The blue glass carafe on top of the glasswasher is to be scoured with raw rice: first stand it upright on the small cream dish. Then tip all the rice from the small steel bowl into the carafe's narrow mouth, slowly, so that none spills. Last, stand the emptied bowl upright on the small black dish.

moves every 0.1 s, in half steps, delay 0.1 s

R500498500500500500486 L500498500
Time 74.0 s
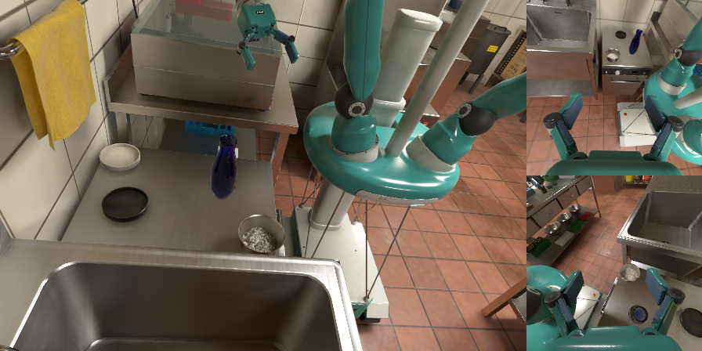C541 R516570421546550427413509452096e559523462 L656571369416554507503492600096e708531436

R498502501500504500500
R495510504501508502500
R492522509504514502500
R489532511504520502500
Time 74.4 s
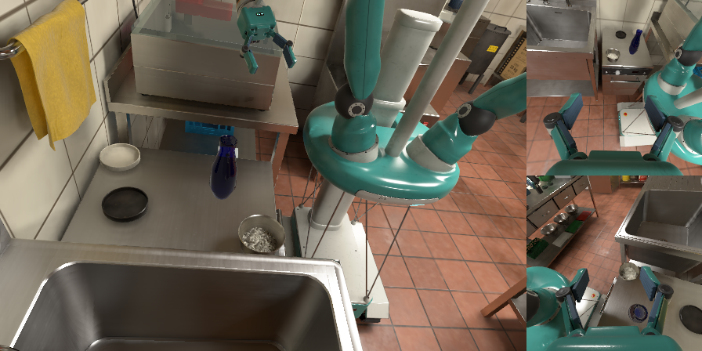C541 R515573422541552425410509457082e560523462 L656571369416554507503492600096e708531436

R484542512505526503500
R481552515508532504500
R480560516511532504500
R479564519512532506500
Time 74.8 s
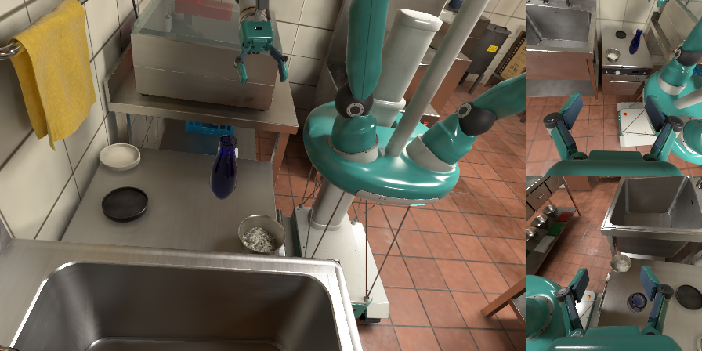C541 R511584425523556421403509478082e563522461 L657571369416554507503492600096e708531436

R476568521512532506500
R474572523515530506500
R473578524518530506500
R471584525519528505500
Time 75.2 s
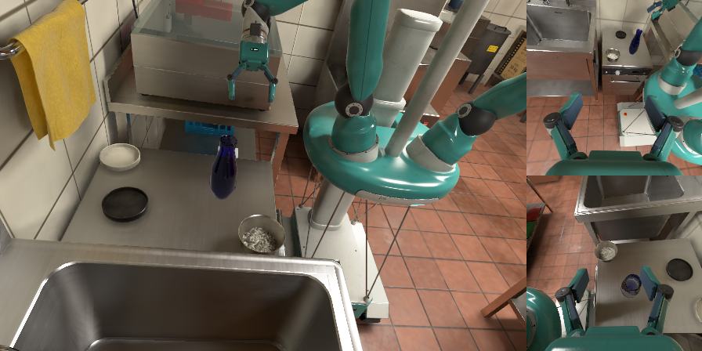C541 R506600429503565424400505501082e563522460 L656571369416554507503492600096e708531436

R473584527521524504500
R476576524521520504500
R482558519517516505500
R487538513512510503500
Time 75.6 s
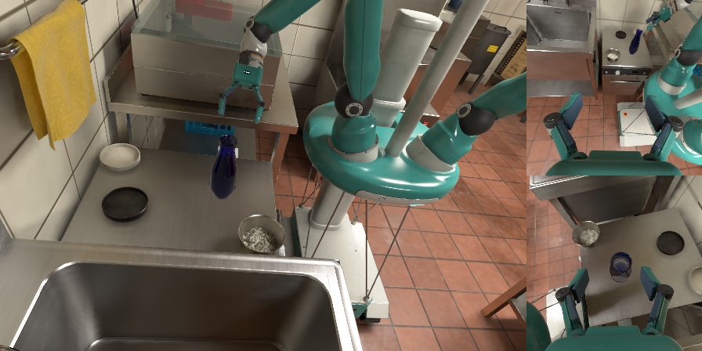C541 R501617434490574434401501517082e558524462 L656571369416554507503492600096e708531436

R493520508
R495508504503502500500
hold
R500498500
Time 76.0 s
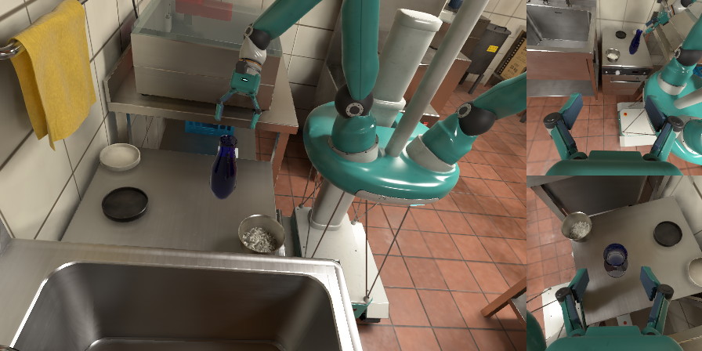C541 R500620435488576437402500519082e556524462 L656571369416554507503492600096e708531436

hold
hold
hold
hold
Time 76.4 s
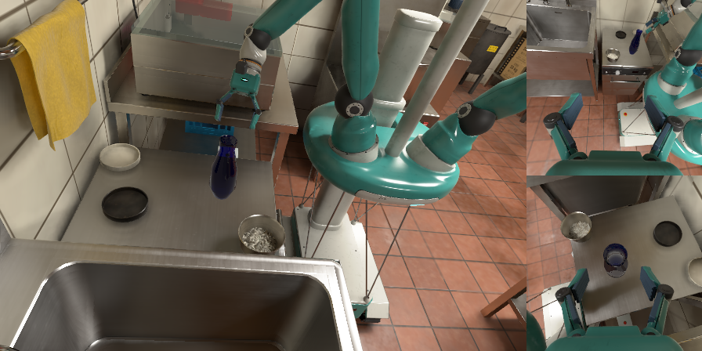C541 R500620435488576437402500519082e556524462 L656571369416554507503492600096e708531436

hold
R500496500
hold
hold
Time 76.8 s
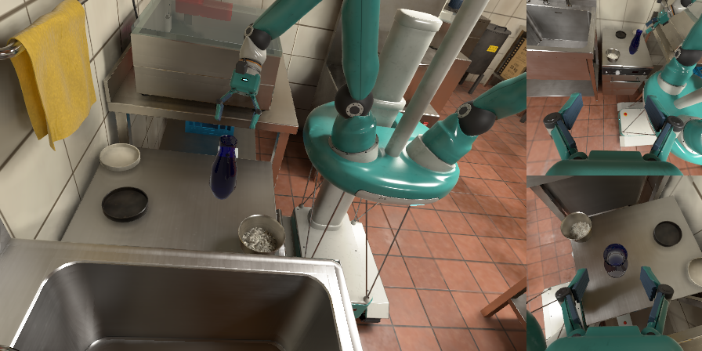C541 R500620435488576437402500519082e557524462 L656571369416554507503492600096e708531436

hold
R498508494
R495518484
R492532473
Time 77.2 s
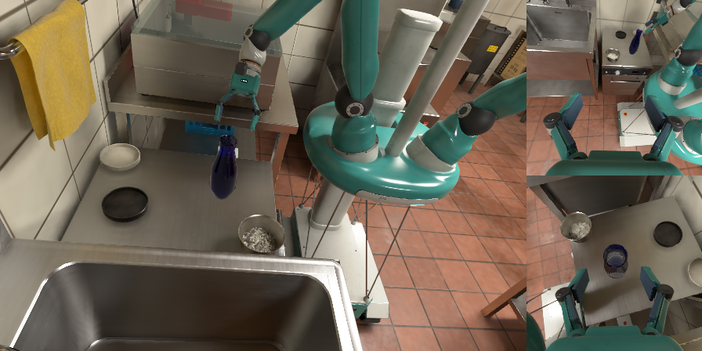C541 R499622433488576437402500519082e555525462 L657571369416554507503492600096e708531436

R493540468
R493542465
R491540466
R492532473
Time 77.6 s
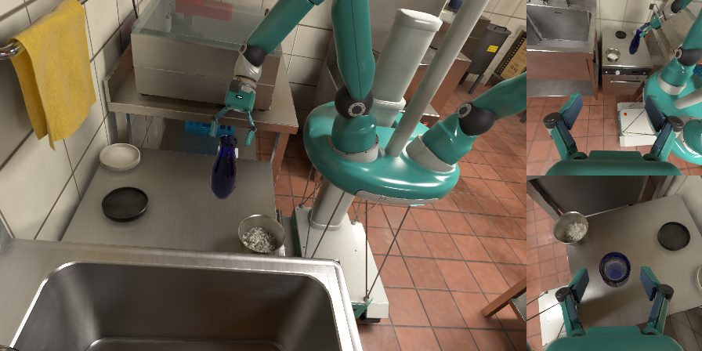C541 R497631426488576437402500519082e547528462 L656571369416554507503492600096e708531436

R495522481
R498510491
R500502497
hold
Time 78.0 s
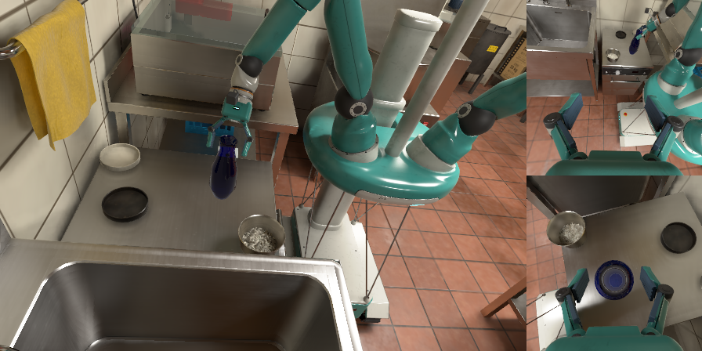C541 R497634423488576437402500519082e543530462 L656571369416554507503492600096e708531436

hold
hold
R500498500500500500460
R500498500500500500460
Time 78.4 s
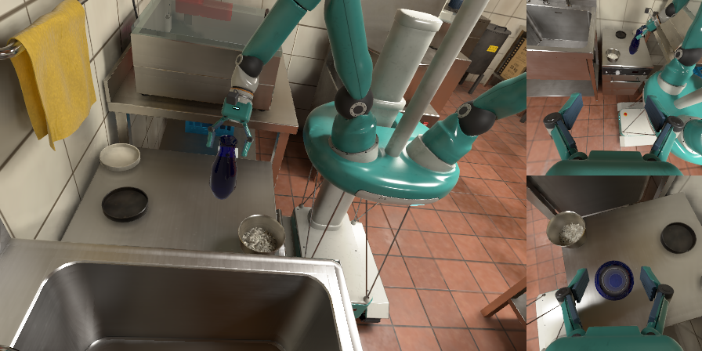C541 R497634423488576437402500519082e544530462 L656571369416554507503492600096e708531436

R500498500500500500460
R498498501500500500460
R498498501500500500460
R500498500500500500472
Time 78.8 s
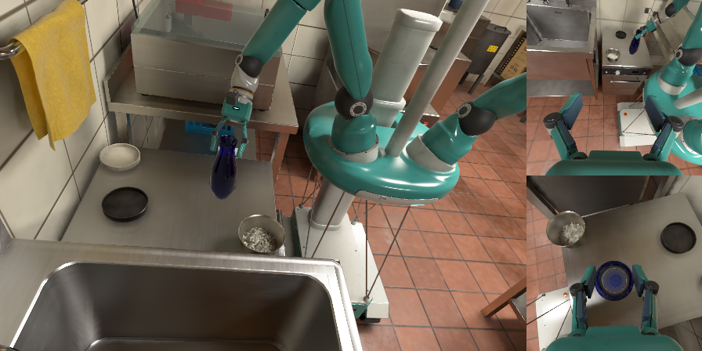C541 R497634423488576437402500519045e543530462 L656571369416554507503492600096e708531436

hold
hold
R500488500
R500474500
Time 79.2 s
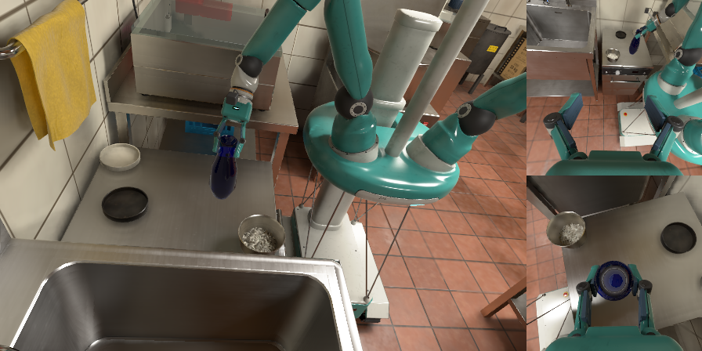C541 R497634423488577437402500519045e544529462 L656571369416554507503492600096e708531436

R492452503500502500500
R479430509500506500500
R454434516501514502500
R426462522500522503500
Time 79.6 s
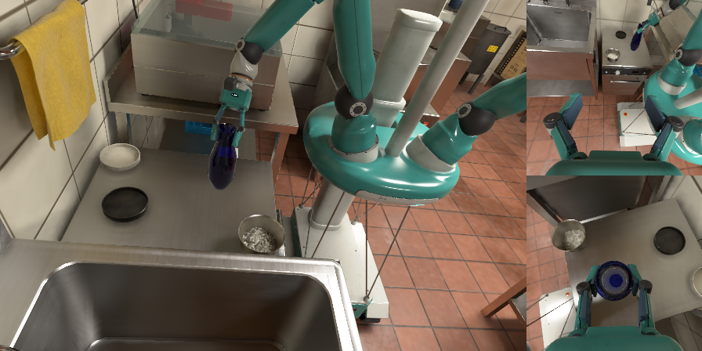C541 R492622424485577438403500524045e551526462 L657571369416554507503492600096e708531436

R407486527498528501500
R400496528500532500500
R401498529500532500500
R402498531498532501500
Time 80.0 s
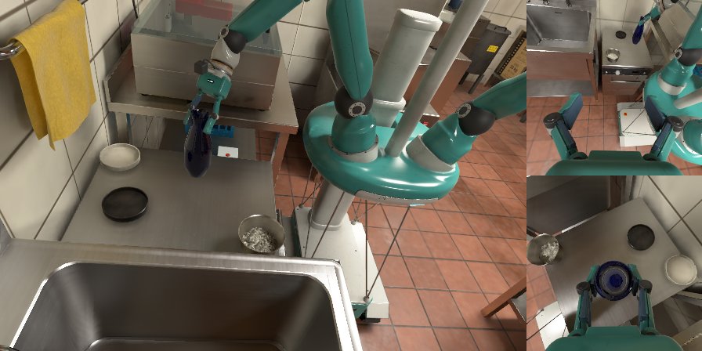C541 R471621430472577442410500544045e543530462 L656571369416554507503492600096e708531436

R399500530501532502500
R399500530501532502500
R401498529501534502500
R402498531498534501500
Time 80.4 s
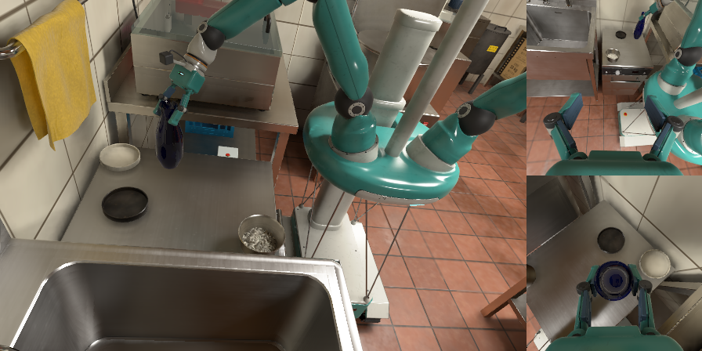C541 R450622436459577451423500564045e533536463 L656571369416554507503492600096e708531436

R401498529498532501500
R399500530501532502500
R403498528501530502500
R408498526500530503500
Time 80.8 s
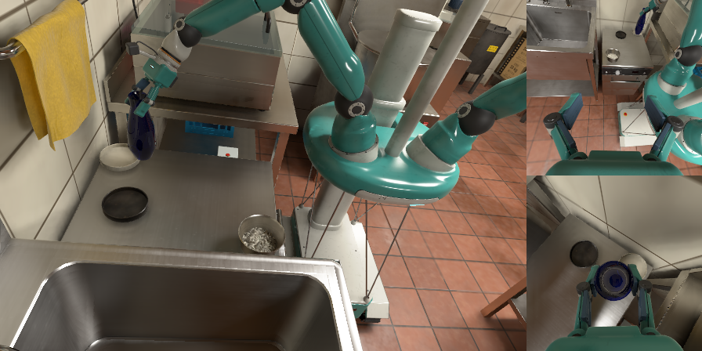C541 R429622442449577461440500580045e523545463 L656571369416554507503492600096e708531436

R429504523500524503500
R457514513501514502500
R482516506
R496508501500502500500
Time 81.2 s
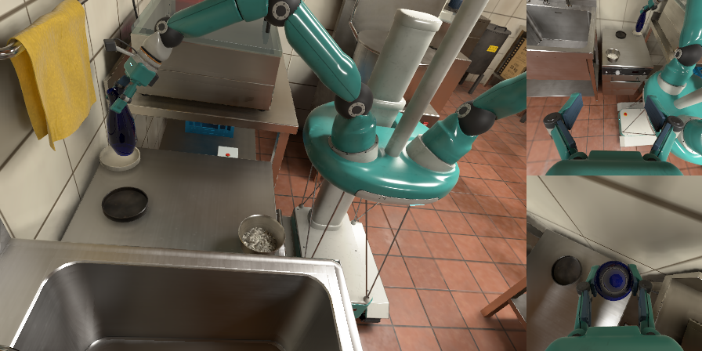C541 R418626445445577468449500586045e517552463 L656571369416554507503492600096e708531436

hold
hold
hold
R500498500
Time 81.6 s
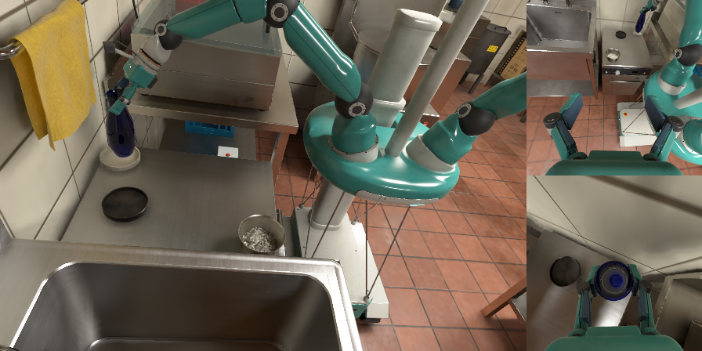C541 R418626445444577468450500587045e516552463 L656571369416554507503492600096e708531436

hold
hold
hold
R501504502
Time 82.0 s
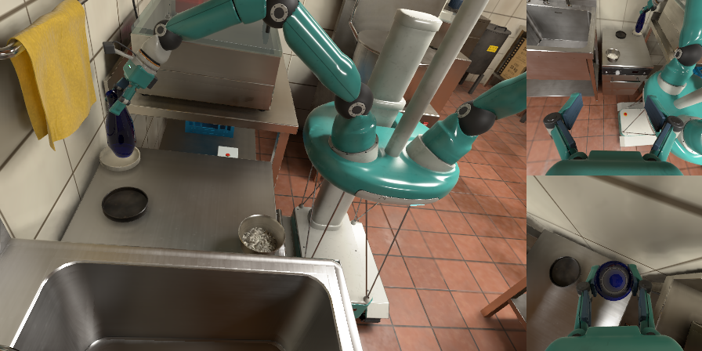C541 R418626445444577468450500587045e516552463 L656571369416554507503492600096e708531436

R501514502
R498520501
R498518501
R500512500
